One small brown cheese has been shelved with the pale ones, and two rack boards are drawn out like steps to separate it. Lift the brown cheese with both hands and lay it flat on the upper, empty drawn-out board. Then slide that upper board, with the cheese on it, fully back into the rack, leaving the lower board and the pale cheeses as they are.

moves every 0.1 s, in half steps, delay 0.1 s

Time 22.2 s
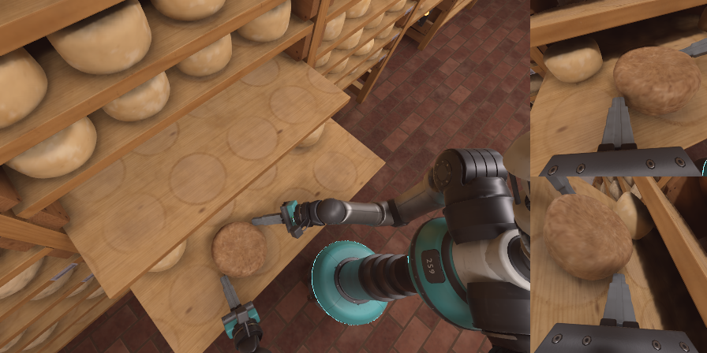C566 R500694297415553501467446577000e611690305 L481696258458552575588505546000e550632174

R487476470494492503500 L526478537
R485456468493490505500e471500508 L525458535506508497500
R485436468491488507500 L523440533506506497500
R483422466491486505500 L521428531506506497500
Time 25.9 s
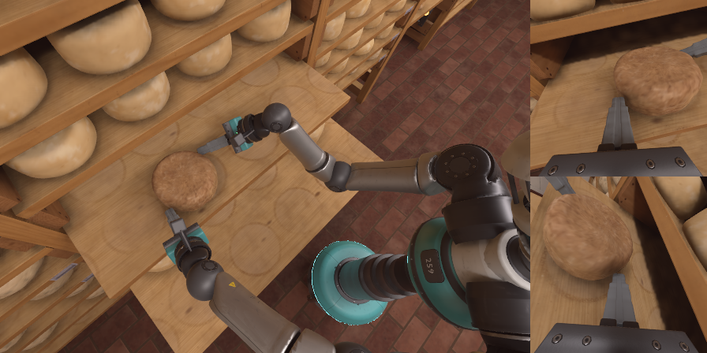C566 R463657335417554490457446572000e561667324 L448659294448552568581506558000e536610220

hold
R491500465
R491500465494490503500
hold
R491500469 L524506537
R500498484 L517504520e501504508
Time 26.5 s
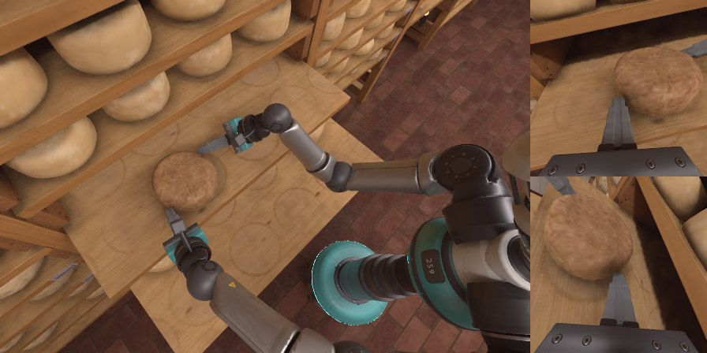C566 R463657335416554490457446572000e562668324 L448659294447551568581505558000e536611221

R509496503 L510502501
R520494509494496503500 L506500485
R528496512496502501500 L499500468502502498500
R533500493498506498500e520518499 L508500456
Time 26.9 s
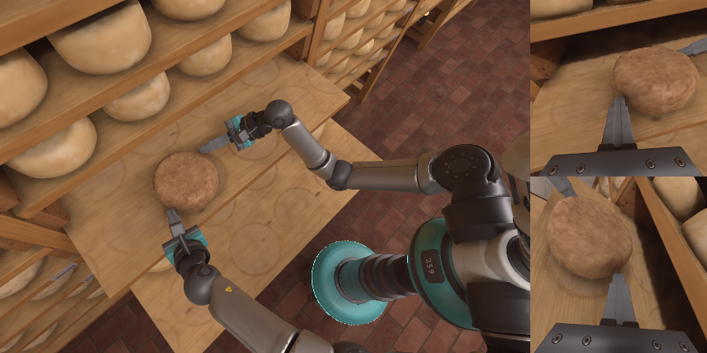C566 R465656336416552486455447572000e563668326 L449658294451551571583503555000e536612220

R538502470498512498500 L528500455502500498500
R549500450497516496500 L552498452504500499500
R556502443497518494500 L570502455504500499500
R558502443495520497500 L578506470
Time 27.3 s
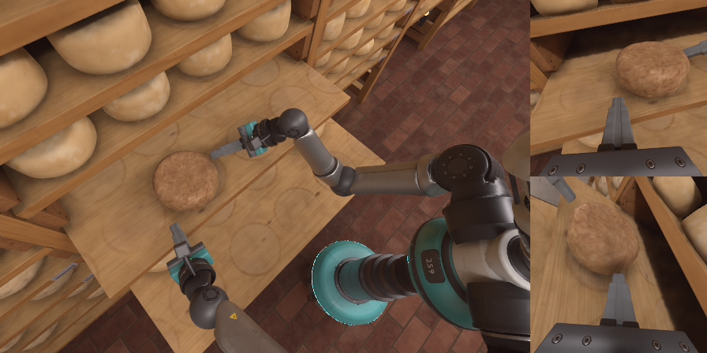C566 R473656331416554492460449577000e567673322 L454659284451550571583502556000e537607206

R559502445495520497500 L577514491502500498500
R558504443497520494500 L574524519504500497500
R560506439497522494500e523518452 L569530542
R559512445495520495500e529518447 L561532556504498497500
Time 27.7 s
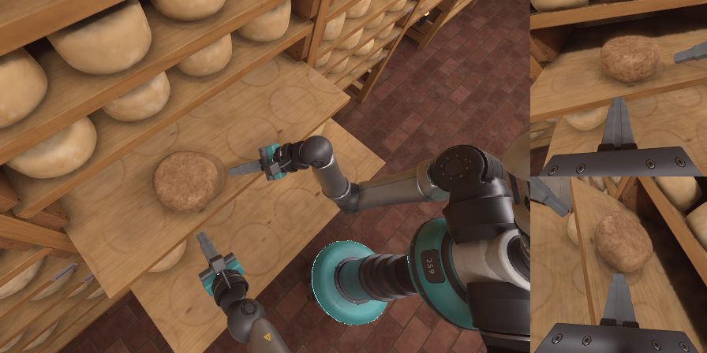C566 R486657319417556503471453583000e572679311 L471661281451549572583500556000e541602193

R556520455495518497500e536518432 L553530557
R547538473497518496500e552522442 L548530553502500500500
R533554493497518496500e560522469 L546526550502500500500
R518558513497514496500 L536522551504500499500
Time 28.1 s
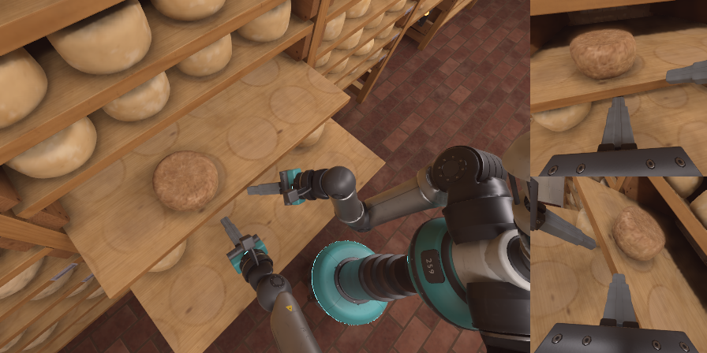C566 R498661309420559514483456588000e581684298 L483668293450548572582499557000e539603199

R506552523497512496500 L525520549
R492532527 L506512538
R483514525 L490504530
R481504523 L485502524
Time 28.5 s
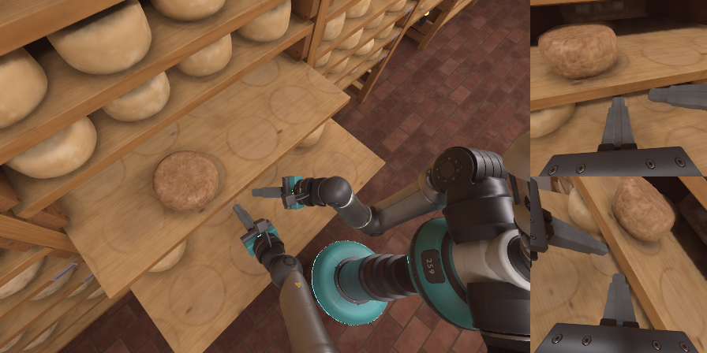C566 R500672313423561520490458590000e590687297 L488672303450547573582497557000e537606206

R484500516 L486500516
R491500509 L491500507
R493500507500502500500 L495500505
hold
